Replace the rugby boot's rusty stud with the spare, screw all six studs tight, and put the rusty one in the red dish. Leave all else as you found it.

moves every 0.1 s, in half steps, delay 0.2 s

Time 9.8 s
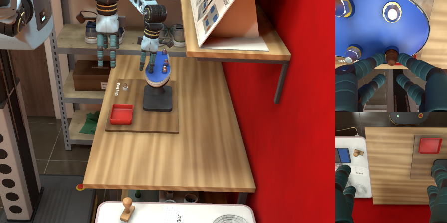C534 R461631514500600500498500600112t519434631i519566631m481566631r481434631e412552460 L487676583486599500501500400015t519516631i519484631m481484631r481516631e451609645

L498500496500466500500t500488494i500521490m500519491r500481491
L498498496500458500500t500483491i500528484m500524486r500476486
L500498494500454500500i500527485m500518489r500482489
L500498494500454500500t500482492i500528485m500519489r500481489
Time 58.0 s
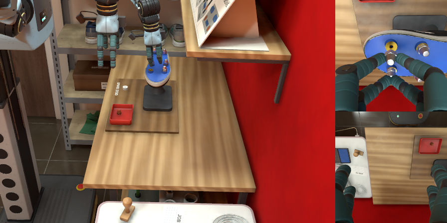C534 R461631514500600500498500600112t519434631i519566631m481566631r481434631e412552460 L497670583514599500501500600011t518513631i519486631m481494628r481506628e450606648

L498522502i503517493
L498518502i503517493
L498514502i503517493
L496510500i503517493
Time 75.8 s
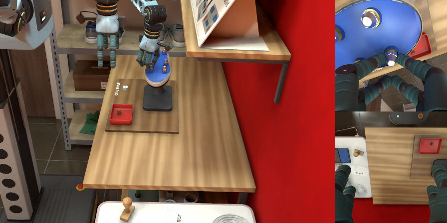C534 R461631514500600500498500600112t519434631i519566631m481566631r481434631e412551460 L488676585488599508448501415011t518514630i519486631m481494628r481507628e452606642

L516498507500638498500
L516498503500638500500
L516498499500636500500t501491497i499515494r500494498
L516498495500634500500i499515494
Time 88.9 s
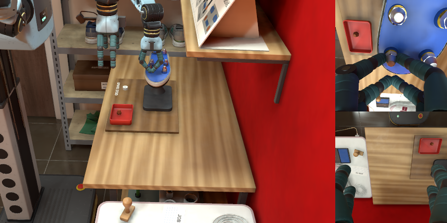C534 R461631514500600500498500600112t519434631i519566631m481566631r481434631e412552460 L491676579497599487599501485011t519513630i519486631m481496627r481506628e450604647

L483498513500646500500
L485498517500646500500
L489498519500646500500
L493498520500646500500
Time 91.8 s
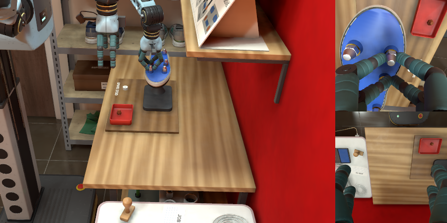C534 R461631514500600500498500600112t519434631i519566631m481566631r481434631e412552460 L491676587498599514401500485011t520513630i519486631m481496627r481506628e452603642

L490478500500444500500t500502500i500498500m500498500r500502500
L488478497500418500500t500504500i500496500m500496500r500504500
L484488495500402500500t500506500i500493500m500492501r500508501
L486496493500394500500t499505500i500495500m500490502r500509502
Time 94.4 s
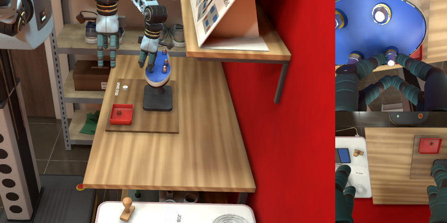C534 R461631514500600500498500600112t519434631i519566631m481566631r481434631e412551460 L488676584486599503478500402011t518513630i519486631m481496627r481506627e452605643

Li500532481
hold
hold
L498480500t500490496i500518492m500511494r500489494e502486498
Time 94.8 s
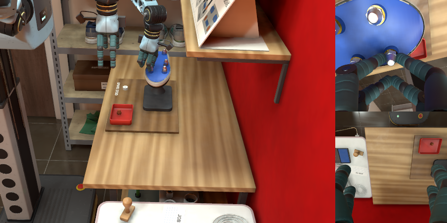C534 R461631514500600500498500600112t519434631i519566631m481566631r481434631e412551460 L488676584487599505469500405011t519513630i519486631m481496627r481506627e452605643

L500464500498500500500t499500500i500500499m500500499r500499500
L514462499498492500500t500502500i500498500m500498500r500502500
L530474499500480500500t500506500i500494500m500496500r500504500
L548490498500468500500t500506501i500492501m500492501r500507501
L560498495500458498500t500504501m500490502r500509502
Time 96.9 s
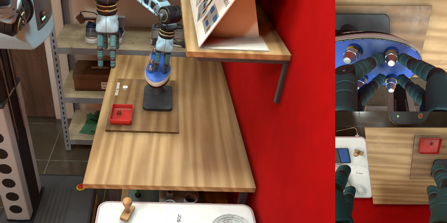C534 R461631514500600500498500600112t519434631i519566631m481566631r481434631e412551460 L502676583487599500500500400016t518516631i519484631m481485631r481517631e454606634

L498498506500524500500t500497499i500506498m500505498r500496499
L498498506500532500500t500490496i500517492m500515493r500486494
L498498506500534500500t500483492i500527486m500523487r500478488
L498498506500532500500t500482491i500528484m500521487r500479488
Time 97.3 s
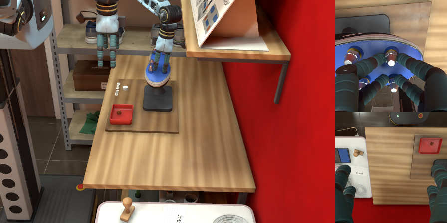C534 R461631514500600500498500600112t519434631i519566631m481566631r481434631e412551460 L502676583487599501490500400013t518515631i519486631m481490630r481512630e454606634

Lt500481491i500529484m500519489r500481489
L498498502500510498500
L498498502
Lt499482492
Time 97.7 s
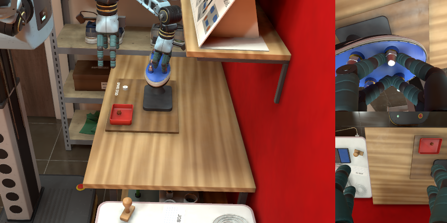C534 R461631514500600500498500600112t519434631i519566631m481566631r481434631e412551460 L502676584487599503474500403011t519514630i519487631m481496627r481506628e454606634

hold
hold
L498478502498502500500t500491496i500515493m500510495r500490495
L498460502498498500500t501500500i500501500m500500499r500499500
L496456500498474500500t500502500i500498500m500498500r500502500
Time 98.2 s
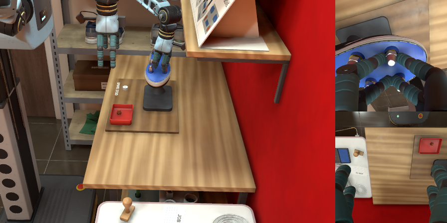C534 R461631514500600500498500600112t519434631i519566631m481566631r481434631e412551460 L502676584488599504474500403011t519514630i519486631m481496627r481507628e454606634

L494472496500446500500t500506501i500494501m500496500r500504500
L496488494500410500500t499506501i500491501m500490502r500508501
L500496492500384500500t499504500m500489502r500509502
L506498494500368500500t499503500i500496500m500490502r500508502
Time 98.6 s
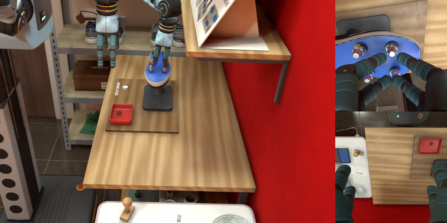C534 R461631514500600500498500600112t519434631i519566631m481566631r481434631e412551460 L502670583488599499501500400018t520518631i519483631m481491628r481511629e454603636

L510500498500364500500m500493502r500506502
L514500501502362498500r500504501e495492518
L516500507502362498500e497488516
L521498513500360500500m500498500
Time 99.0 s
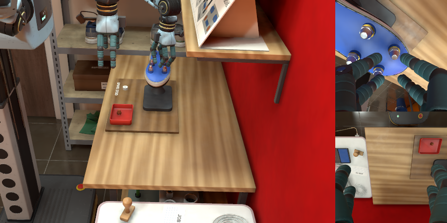C534 R461631514500600500498500600112t519434631i519566631m481566631r481434631e412551460 L503671582491599492565500424025t519520631i519479631m481481630r481519631e453603639

L523498517500360500500m500499500
L523498523500360500500
L521498529502362500500
L518498533500362500500
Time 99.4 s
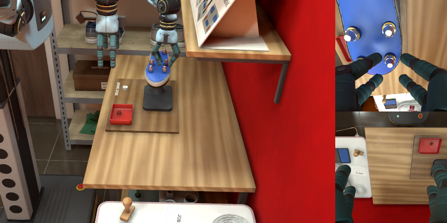C534 R461631514500600500498500600112t519434631i519566631m481566631r481434631e412552460 L507671584500599489600500497025t519521631i519479631m481480631r481520631e452601642

L516500539500360500500
L512502541500360502500
L508502542500364502500
L504504536500382502500
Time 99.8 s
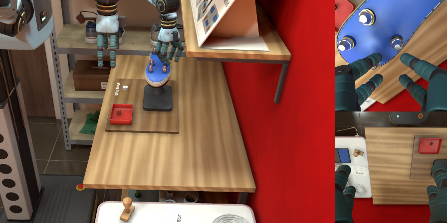C534 R461631514500600500498500600112t519434631i519566631m481566631r481434631e412552460 L511671590508599493569500572025t519521631i519479631m481480631r481520631e451600645

L499510528502404500500
L499520516502440500500e502502496
L496530508e506506490
L496524504500490500500
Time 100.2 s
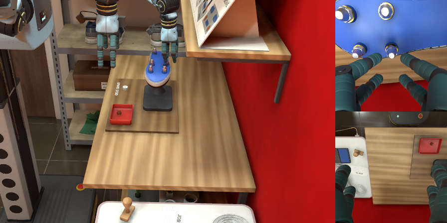C534 R461631514500600500498500600112t519434631i519566631m481566631r481434631e412552460 L512672596510599499508500600025t519521631i519479631m481480631r481520631e451599647

hold
hold
L498500500
hold
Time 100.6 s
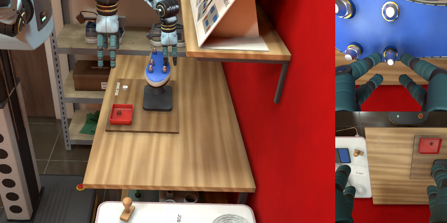C534 R461631514500600500498500600112t519434631i519566631m481566631r481434631e412552460 L512676597510600500500500600025t519521631i519479631m481480631r481520631e451600646

hold
L498500500t500491501i500506500m500505500r500496500
L498500500498500500500
L498500500t500495500m500505500r500496500
L498500498498504500500i500506500m500505500r500496500
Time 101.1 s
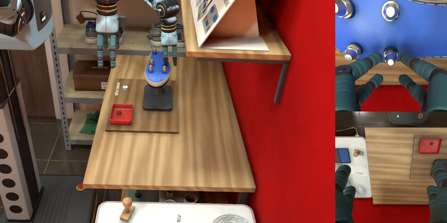C534 R461631514500600500498500600112t519434631i519566631m481566631r481434631e412552460 L512676597510600500500500600022t519519631i519480631m481480631r481520631e451600646

L498500496500524500500i500501499m500505500r500496500
L496500492500550500500t500498499i500502499m500501500r500498500
L493498488500586500500t500494498i500507497m500504498r500496498
L491498484500616500500t500491497i500513496m500509496r500491496
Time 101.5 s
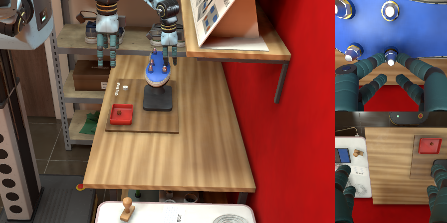C534 R461631514500600500498500600112t519434631i519566631m481566631r481434631e412552460 L512676597510600499504500600014t519515631i519485632m481487631r481515631e451600646

L487498483500636500500t500489496i500516494m500512495r500488495
L483498485500644498500
L479498489498646500500t500489496
L478498493498646500500
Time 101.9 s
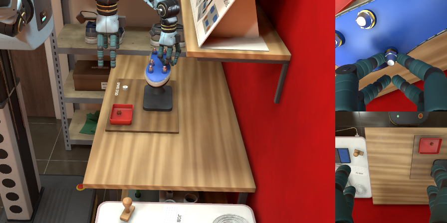C534 R461631514500600500498500600112t519434631i519566631m481566631r481434631e412552460 L511676594507600494561500579012t519514631i519486631m481494628r481507628e451602646

L478498497500646500500
L476498501500646500500
L476498507500648500500
L479498511500648500500
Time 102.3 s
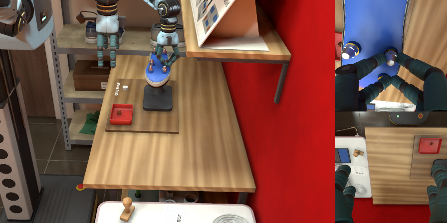C534 R461631514500600500498500600112t519434631i519566631m481566631r481434631e412552460 L508676592500600490600501504011t519513631i519486631m481494628r481507628e451604646

L483500515500646500500
L485500519500646500500e504496490
L489498521500646500500
L495498522500646500500
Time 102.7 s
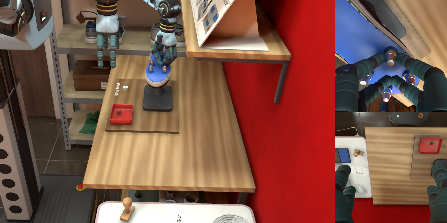C534 R461631514500600500498500600112t519434631i519566631m481566631r481434631e412552460 L504676594492600495558501418011t519513631i519485631m481494628r481507628e451605645

L499500522500646500500
L503498522500646500500
L509498520500648500500
L513498517500646500500
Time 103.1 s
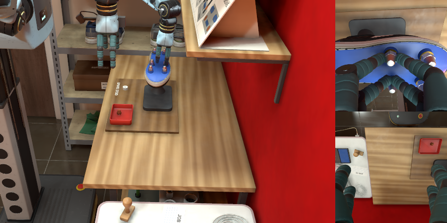C534 R461631514500600500498500600112t519434631i519566631m481566631r481434631e412551460 L503676597490600502485501401011t519513631i519485631m481494628r481507628e451604645

L517498513500646500500
L518498509500646500500
L520500505500646500500
L520500501500644500500
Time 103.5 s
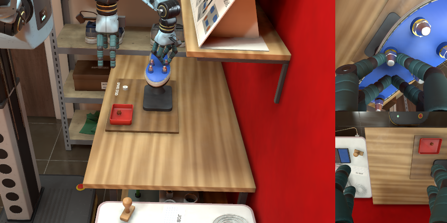C534 R461631514500600500498500600112t519434631i519566631m481566631r481434631e412551460 L505676600495600509414501449011t519513631i519486631m481494628r481507628e451603645

L516498497500626500500
L512498495500600500500
L508498498500562500500
hold
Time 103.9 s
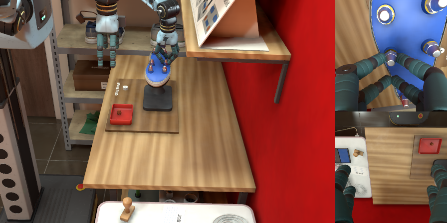C534 R461631514500600500498500600112t519434631i519566631m481566631r481434631e412551460 L509676601503600509405500530011t519513631i519486631m481494628r481507628e451603645

hold
hold
hold
L496488502500474500500t500492497i500512495m500504498r500496498
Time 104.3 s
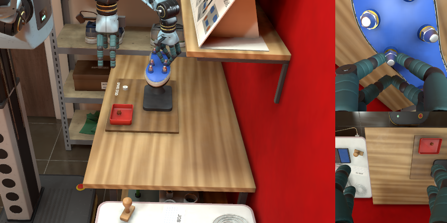C534 R461631514500600500498500600112t519434631i519566631m481566631r481434631e412551460 L510676601505600508417500555011t519513631i519486631m481494628r481507628e451603646

L492478502500446498500t500497499i500504498m500501499r500499499
L486476505500410498500t500501500i500499500m500499500r500501500
L480482503500384500500t500503499i500496500m500497500r500503500e500488498
L478492501500370500500t500505500i500493501m500495501r500505501
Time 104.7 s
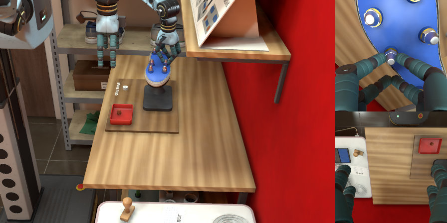C534 R461631514500600500498500600112t519434631i519566631m481566631r481434631e412551460 L510675601505599509411500545012t519514631i519486631m481494628r481507628e451603646

L478496497500364500500t500506500i500493500m500490502r500509502
L480496493500364500500i500496500m500490502r500509502
L482498491500364500500m500491502r500508502
L483500489500364500500
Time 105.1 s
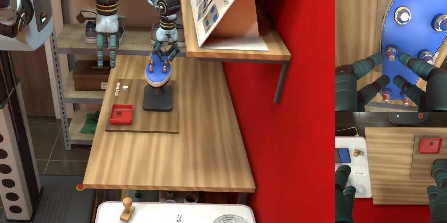C534 R461631514500600500498500600112t519434631i519566631m481566631r481434631e412553460 L506673601498599510403501474021t519519631i519481631m481489629r481512629e451601645

L485500487500364500500r500503501
L487500483500364500500
L493498482500364500500
L497498482500364500500m500499500
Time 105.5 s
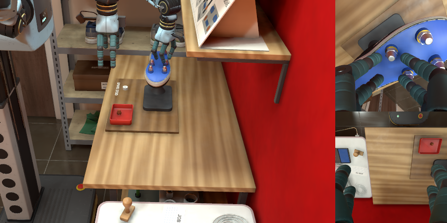C534 R461631514500600500498500600112t519434631i519566631m481566631r481434631e412553460 L504673599491599505453501412025t519521631i519479631m481480631r481520631e451602645

L501498482500364500500e500500500
L505500484500364500500e500498500
L507500486500364500500e500492500
L511500487500364500500e498494502
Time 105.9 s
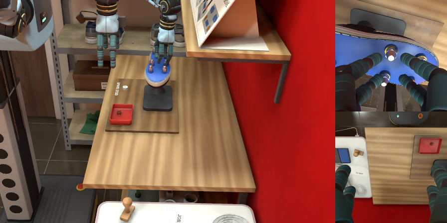C534 R461631514500600500498500600112t519434631i519566631m481566631r481434631e412552460 L503673595490599498532501405025t519521631i519479631m481480631r481520631e451603645

L513498489500364498500
L516498493500364500500
L518498497500364500500
L518498503500364500500
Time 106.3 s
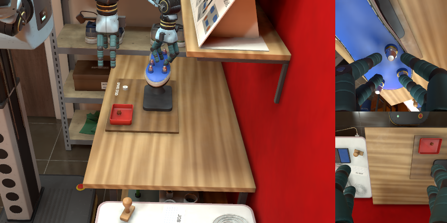C534 R461631514500600500498500600112t519434631i519566631m481566631r481434631e412551460 L506673593495600492591501459025t519521631i519479631m481479631r481520631e451602646

L516498507500364498500
L514498509500364498500
L513498511500366500500
L509500516500366500500
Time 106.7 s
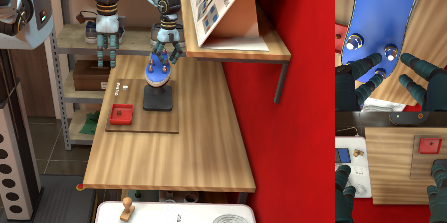C534 R461631514500600500498500600112t519434631i519566631m481566631r481434631e412551460 L510673593504600491588500548025t519521631i519479631m481479631r481520631e451600647

L507502518500368500500
L503510516500384500500e504494494
L501520514500406498500e504500492
L498518508500442498500e504502492
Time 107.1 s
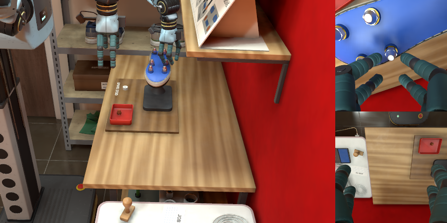C534 R461631514500600500498500600112t519434631i519566631m481566631r481434631e412551460 L512673595509600496536500593025t519521631i519479631m481479631r481520631e451600646

L498510504500472500500
L498502502
hold
hold
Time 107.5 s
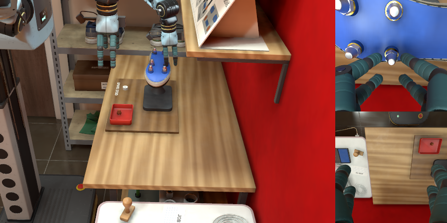C534 R461631514500600500498500600112t519434631i519566631m481566631r481434631e412552460 L512676597510599500494500600025t519521631i519479631m481479631r481520631e451599645

Lt500495500i500505500m500504500r500495500
L496500502500502500500
Lt500495500i500505500m500504500
L496500500500506500500t500495500i500505500m500504500r500495500
L496498498500524500500t500496500i500505500m500504500
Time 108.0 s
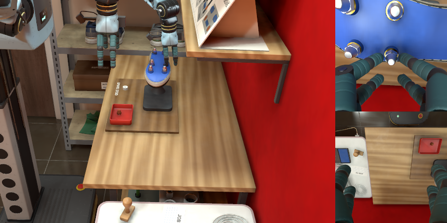C534 R461631514500600500498500600112t519434631i519566631m481566631r481434631e412552460 L512676597510600500494500600017t519517631i519483631m481482631r481516631e451600645

L496498494500550500500t499500500i500500499m500504500
L495500488500584500500t500497499i500505498m500502499r500497499
L493500484498610500500t500493497i500511496m500507497r500493497
L489498485498626498500t500489496i500516494m500511495r500488495
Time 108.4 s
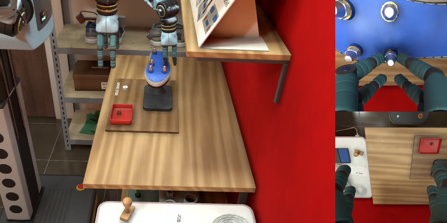C534 R461631514500600500498500600112t519434631i519566631m481566631r481434631e412552460 L512676597509600499507500600014t519515632i519484632m481486631r481513631e451600646

L485498485498632498500m500511496r500489495
L481498489500636498500t500489496i500516494
L480498491500636500500
L478498495500636500500
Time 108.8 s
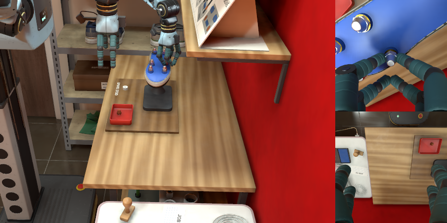C534 R461631514500600500498500600112t519434631i519566631m481566631r481434631e412552460 L511676594507599492570501572012t519514631i519485631m481493628r481505628e451602647

L478498499500636500500
L478498503500636500500
L478500507500636500500
L481498511500634500500
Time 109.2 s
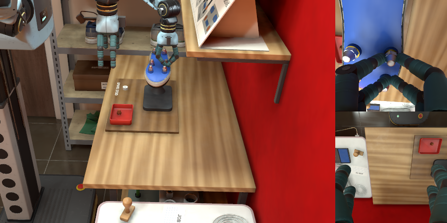C534 R461631514500600500498500600112t519434631i519566631m481566631r481434631e412552460 L507676592499599490600501498012t519514631i519486631m481493628r481505628e451603646

L483498513500634500500e504496490
L485500517500636500500
L489498519500636500500
L493498520500636500500
